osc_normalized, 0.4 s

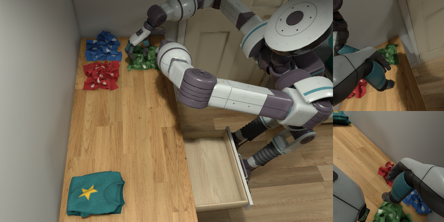R 659 -481 986, 0 0 -100, 98 18 0, 49, tips 22 23 153, 30 93 155, 6 93 155. L 533 -398 956, 0 -1 -100, -14 99 -1, 38, tips 21 -29 154, 30 -87 155, 6 -88 155. Base. Camera 801 720 2019, -17 -59 -79, -98 20 5

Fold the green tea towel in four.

[0.154, -0.227, -0.081, -0.004, 0.001, 0.376, 0.42, 0.000, 0.043, -0.006, 0.000, -0.037, -0.003, 0.000, -0.026, 0.000, 0.000, 0.000, 0.000, 0.000, 0.000, 0.000, 0.36, 0.000, 0.000, 0.000, 0.000, 0.000, 0.000, 0.000, 0.000, 0.000, 0.000, 0.000, 0.000]
